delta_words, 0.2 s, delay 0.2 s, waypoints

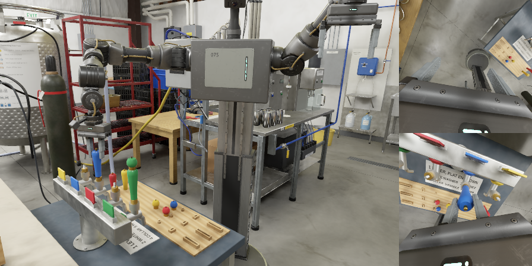R -380 353 976, 0 100 0, -98 0 22, 33. L 391 -16 772, 0 100 0, -95 0 31, 110. Base. Camera 655, 0 26 97, 100 -1 0

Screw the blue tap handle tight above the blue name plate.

R right 1 away 1 cw 58 close 32 L right 1 tipaway 0 B500500499
